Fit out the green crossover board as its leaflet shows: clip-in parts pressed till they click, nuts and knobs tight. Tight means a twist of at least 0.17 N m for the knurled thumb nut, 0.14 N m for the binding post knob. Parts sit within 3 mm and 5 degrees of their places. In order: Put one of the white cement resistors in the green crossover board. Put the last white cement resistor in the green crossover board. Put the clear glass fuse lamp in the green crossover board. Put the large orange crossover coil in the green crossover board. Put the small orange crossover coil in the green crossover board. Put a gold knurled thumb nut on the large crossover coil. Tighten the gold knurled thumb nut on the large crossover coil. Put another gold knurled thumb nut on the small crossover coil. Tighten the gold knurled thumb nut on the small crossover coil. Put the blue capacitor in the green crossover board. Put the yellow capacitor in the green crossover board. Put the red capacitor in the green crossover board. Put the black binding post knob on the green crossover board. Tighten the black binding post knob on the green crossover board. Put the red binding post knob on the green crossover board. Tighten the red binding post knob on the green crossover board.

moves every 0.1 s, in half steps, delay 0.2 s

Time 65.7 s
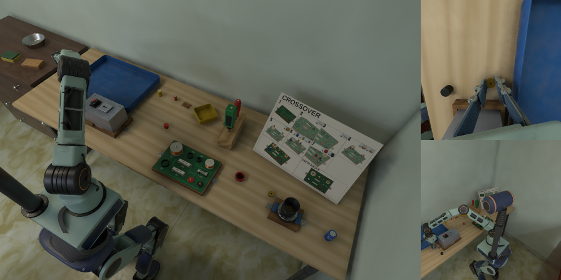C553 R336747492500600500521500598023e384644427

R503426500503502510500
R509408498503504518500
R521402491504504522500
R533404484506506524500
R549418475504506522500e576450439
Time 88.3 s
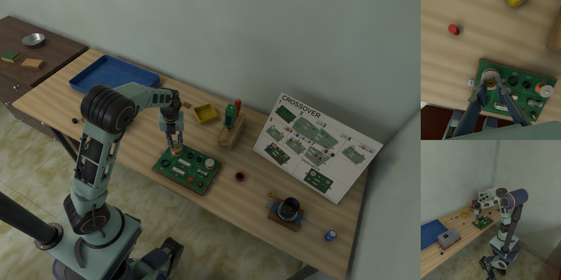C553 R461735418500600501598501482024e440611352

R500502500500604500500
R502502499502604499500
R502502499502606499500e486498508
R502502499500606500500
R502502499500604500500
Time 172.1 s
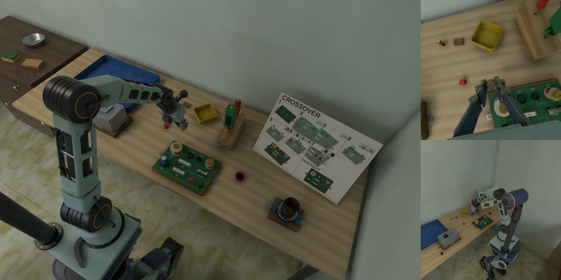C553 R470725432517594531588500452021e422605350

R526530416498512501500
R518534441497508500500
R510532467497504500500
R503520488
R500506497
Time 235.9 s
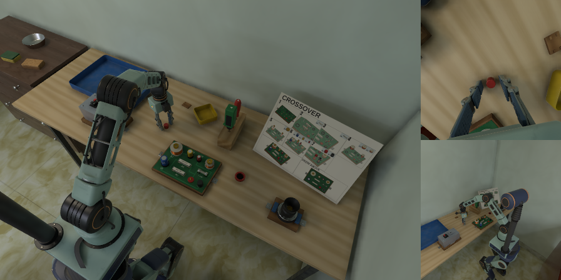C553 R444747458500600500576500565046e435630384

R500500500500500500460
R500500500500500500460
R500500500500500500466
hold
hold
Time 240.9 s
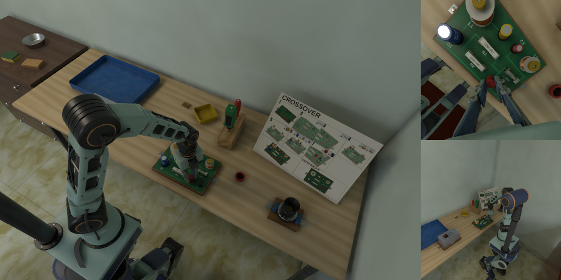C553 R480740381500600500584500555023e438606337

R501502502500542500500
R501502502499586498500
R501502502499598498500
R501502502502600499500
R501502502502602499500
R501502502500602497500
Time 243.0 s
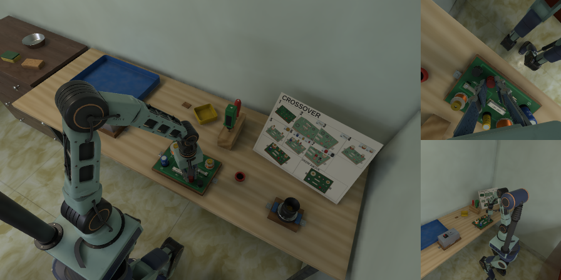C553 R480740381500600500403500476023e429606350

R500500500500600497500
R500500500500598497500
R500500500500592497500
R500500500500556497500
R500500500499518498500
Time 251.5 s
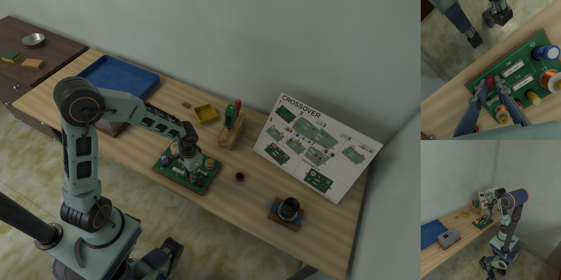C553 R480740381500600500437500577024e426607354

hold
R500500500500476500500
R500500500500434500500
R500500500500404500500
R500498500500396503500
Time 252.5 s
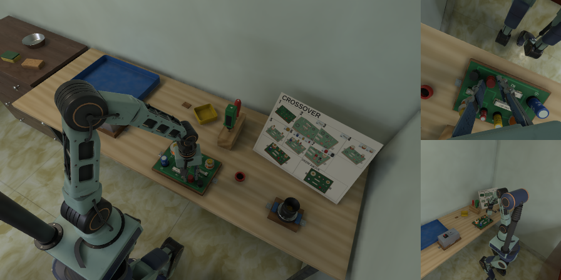C553 R480740381500600500406500465033e430606349

R500500500500396500500
R500500500500396500500
R501500502498396501500
R500500500498394501500
R500500500501396502500
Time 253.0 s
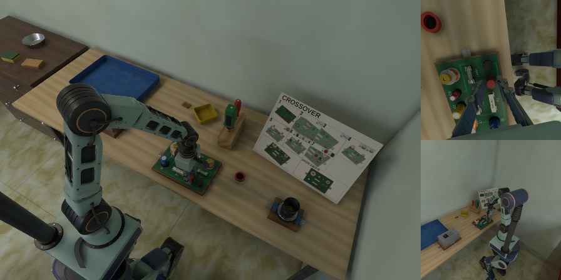C553 R480740381500600500479500402033e432606345

R500500500501398502500
R500500500498396501500
R500500500498394501500
R500500500500396500500
R499500498500396500500
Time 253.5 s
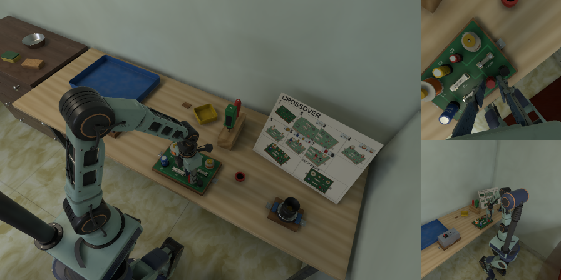C553 R480740381500600500571500430033e435606342

R500500500500396500500
R500500500498394501500
R500500500498396501500
R500500500501396502500
R500500500501396502500
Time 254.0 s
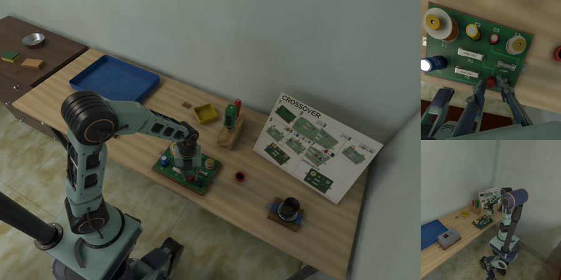C553 R480740381500600500597500522033e437606339

R500500500500396500500e514502482
R500500500500394500500
R500500500498394501500
R500500500500396500500
R500500500500422500500
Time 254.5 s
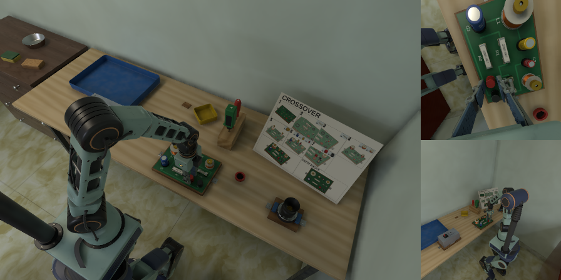C553 R480740381500600500533500594033e441606335

R500500500500462500500
R501500502
hold
R500500500500502500467
R500500500
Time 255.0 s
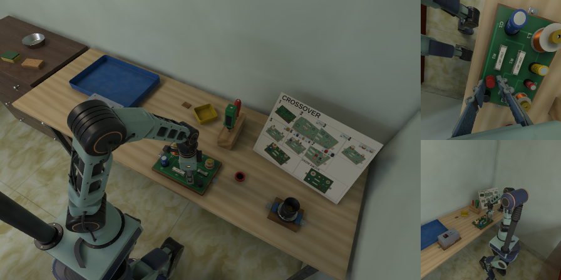C553 R480740381500600500497500600033e442606334

hold
hold
hold
hold
R500500500500524500500
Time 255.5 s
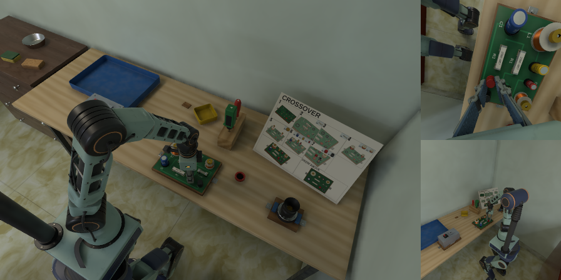C553 R480740381500600500498500600023e442606334

R500500500500566500500
R500500500500594500500
R500500500502602499500
R500500500500604497500
R500500500499604498500
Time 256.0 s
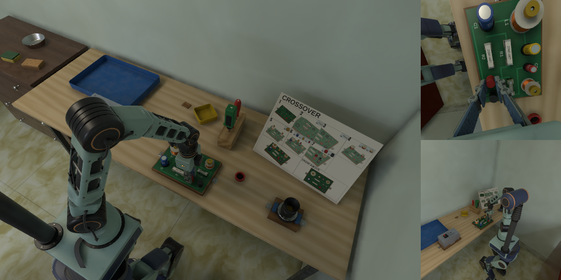C553 R480740381500600500558500582023e440606336

R500500500500604500500
R500500500502606499500
R501500502500604497500
R501500502500604497500
R501500502502606499500
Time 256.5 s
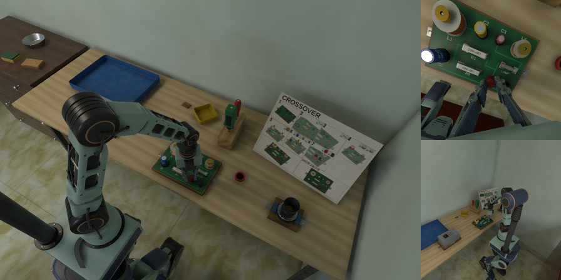C553 R480740381500600500600500496023e437606340

R501500502502604499500
R501500502500606497500
R501500502500604497500
R501500502500604497500
R503500500499606498500
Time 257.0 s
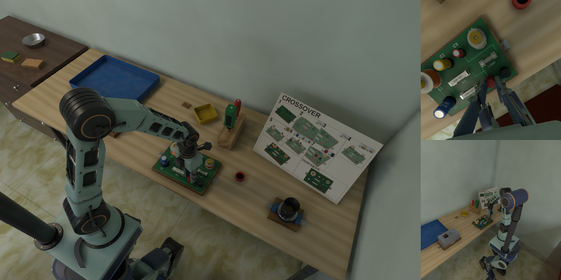C553 R480740381500600500550500414023e434606343

R503500500499606498500
R503500500499602498500
R503500500499604498500
R503500500499604498500
R503500500499604498500
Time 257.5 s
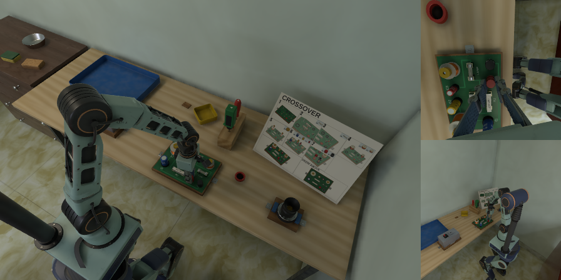C553 R480740381499600500454500411023e431606347

R502500499499606498500
R502500499499604498500e493500508
R502500499499606498500
R502500499499606498500
R502500499499604498500
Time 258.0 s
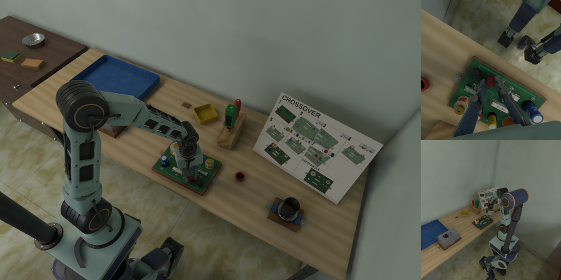C553 R480740381499600500400499491023e429606350

R500500500499602498500
R500500500499604498500
R500500500499582498500
R500500500499538498500
hold
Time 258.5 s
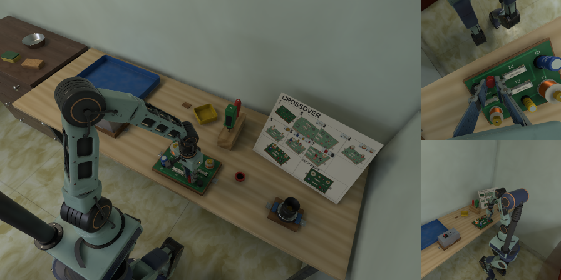C553 R480740381499600501433499575023e426607354

R500500500499500498500
hold
R500500500499500498510
hold
hold
hold
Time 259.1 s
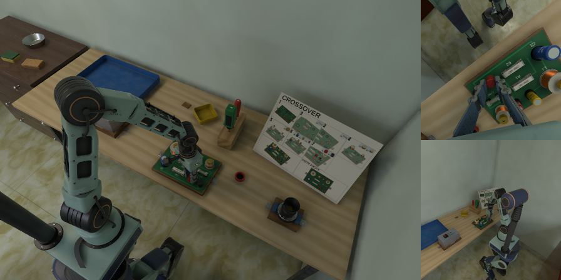C553 R480740381500600500437500577033e426607354

R500500500500476500500
R500500500500434500500
R500500500500406500500
R500500500500396500500
R500500500498394501500
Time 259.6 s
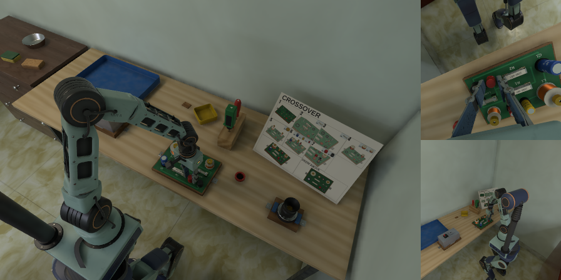C553 R480740381500600500410500544033e427606352

R500500500498394501500
R500500500501396502500
R499500498501398502500
R500500500500394500500
R500500500498396501500
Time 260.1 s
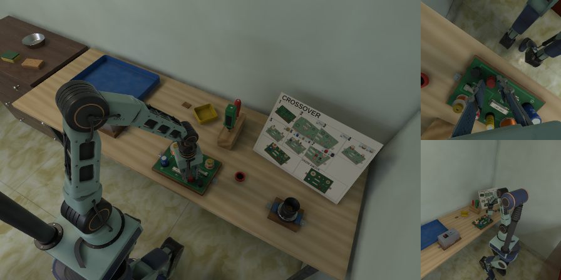C553 R480740381500600500415500447033e430606348

R500500500498396501500
R500500500500396500500
R500500500501396502500
R500500500500394503500
R502500499498396501500
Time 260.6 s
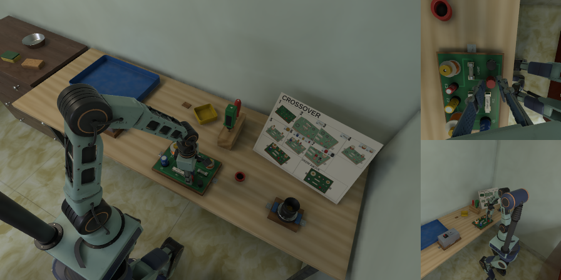C553 R480740381500600500499500400033e433606345

R500500500500396500500
R500498500500394500500
R500500500500396500500
R500500500498396501500
R500500500498396501500
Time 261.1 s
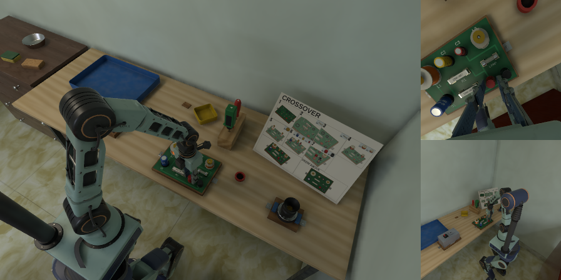C553 R480740381500600500584500445033e435606342

R500500500501394502500
R500500500501394502500
R500500500500396500500e515502483
R500500500500396500500
R500500500498396501500
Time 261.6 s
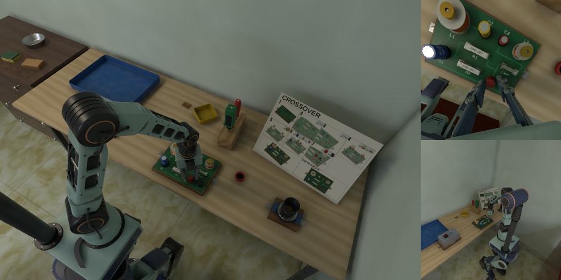C553 R480740381500600500591500541033e438606338

R500500500498396501500
R500500500500394500500
R500500500500398500500
R500500500500420500500
R500500500500462500500
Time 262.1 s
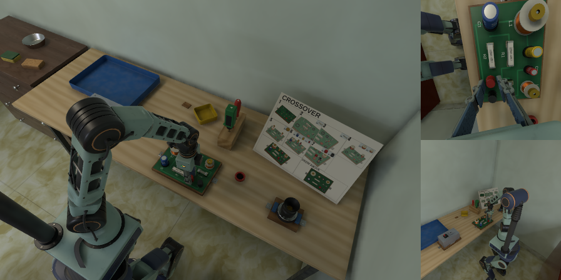C553 R480740381500600500514500599033e441606335

hold
hold
R500500500500502500467
hold
hold
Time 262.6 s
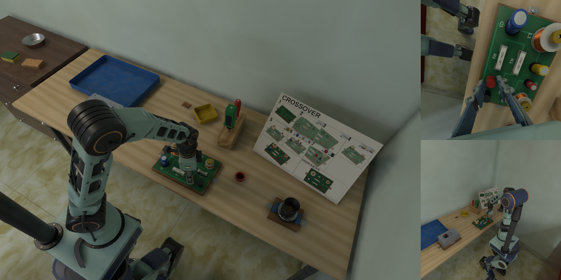C553 R480740381500600500498500600030e442606334

hold
hold
hold
R500500500500524500500
R500500500500566500500
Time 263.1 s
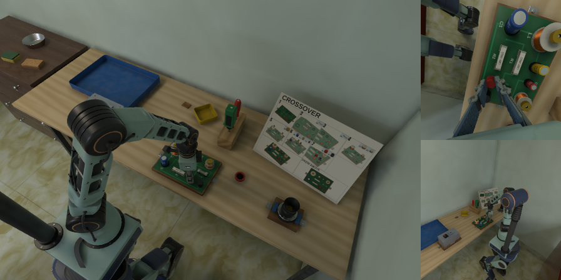C553 R480740381500600500498500600023e442606334

R500500500500594500500
R500500500502604499500
R500500500502604499500
R500500500502606499500
R500500500502606499500
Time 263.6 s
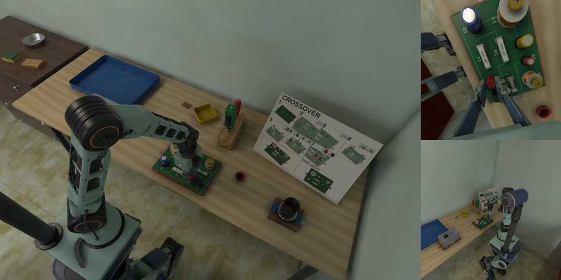C553 R480740381500600500565500576023e440606336

R500500500500606500500
R500500500499604498500
R500500500500602497500
R500500500502604499500
R500500500500604497500
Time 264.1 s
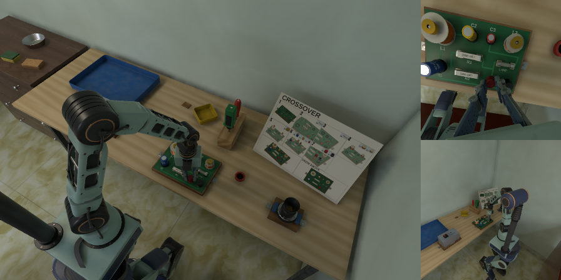C553 R480740381500600500597500476023e436606341

R500500500499602498500
R500500500500604500500
R500500500499604498500
R500500500499604498500
R500500500500606497500
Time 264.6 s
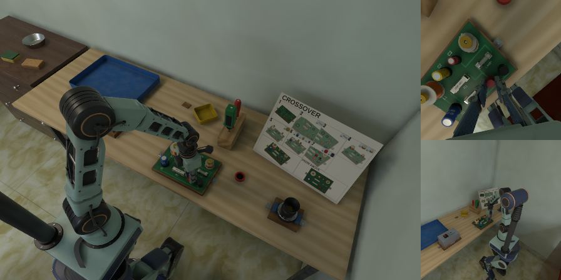C553 R480740381500600500532500405023e434606344

R500500500500604497500
R501500502499604498500
R501500502500602500500
R500500500502604499500e495502506
R500500500500606497500
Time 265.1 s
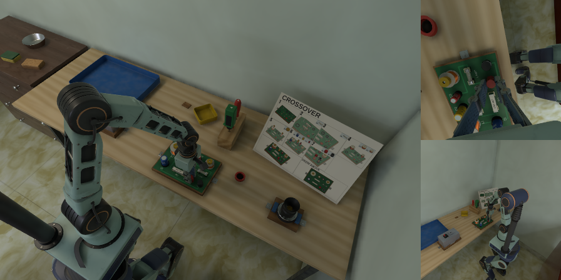C553 R480741381500600500437500422023e431606348

R500500500499604498500
R501500502502604499500
R500500500502604499500
R501500502499604498500
R501500502499606498500
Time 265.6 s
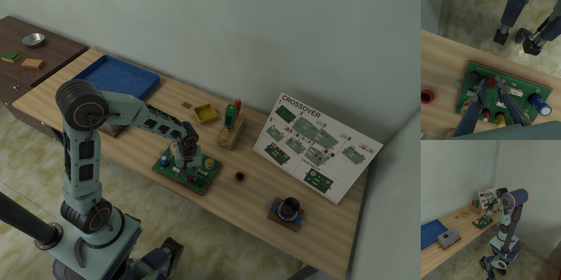C553 R480741381499600500401499511023e429606351

R500502500500604497500
R501500502500578497500
R501500502499538498500
hold
hold
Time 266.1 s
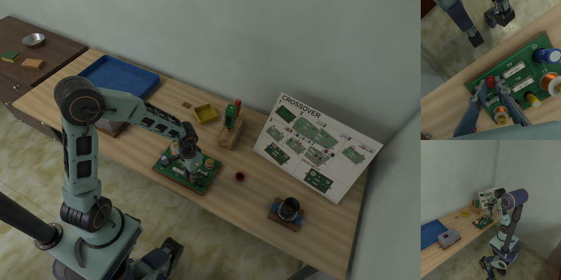C553 R480741381500600500436500577023e426607355

R501500502500500500510
hold
R500502500499498498500
hold
R499500498500492500500
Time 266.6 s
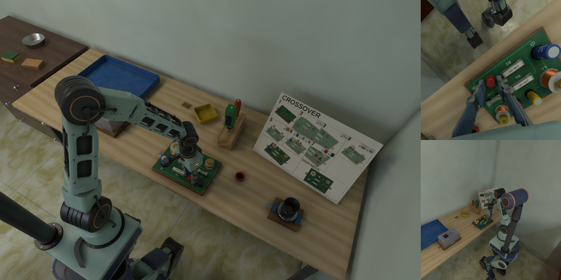C553 R480741381500600500437500577033e426607355

R502500499500456500500
R502500499500416500500
R500500500500398500500
R500500500498394501500
R500498500498396501500
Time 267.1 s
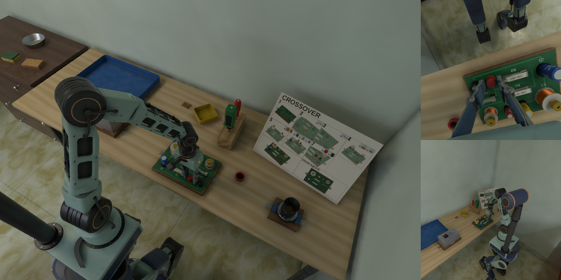C553 R480741381500600500406500534033e427606352

R500498500501398502500
R499500498501394502500
R500502500498396501500
R498500501498396501500
R500500500501396502500
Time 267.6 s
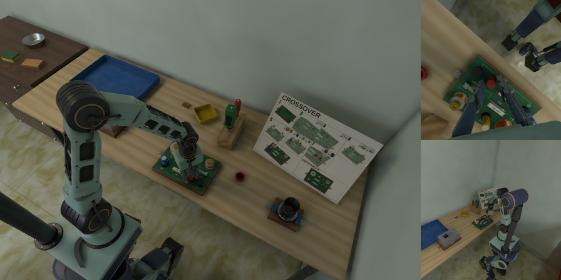C553 R480741381500600500421500439033e430606348

R500500500501394502500
R500500500500396500500
R500498500500396500500
R500498500498398501500
R500500500498396501500
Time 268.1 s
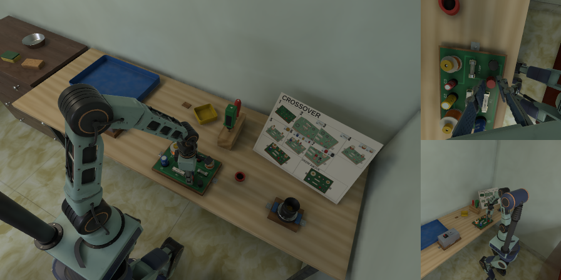C553 R480741381500600500508500400033e433606345

R500502500500394500500
R500500500501396502500
R500498500498394501500
R500500500498396501500
R500500500500396500500e514502482
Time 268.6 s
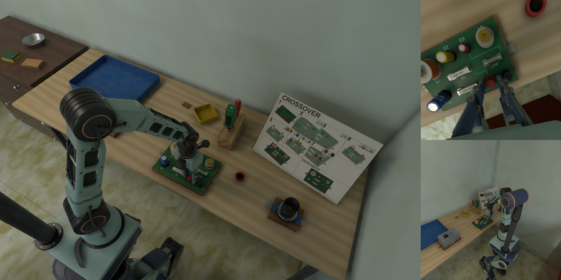C553 R480740381500600500589500454033e435606342

R502500499501396502500
R502500499500396500500
R498500501500396500500
R498500501498396501500
R500500500498394501500
